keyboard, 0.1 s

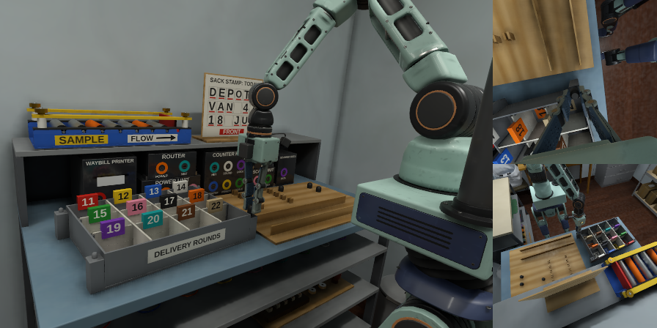R 41 290 787, 0 100 -1, 67 0 -75, 21. Base. Camera 1171, 2 23 97, 100 -9 0

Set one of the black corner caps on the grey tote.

> f1 x21
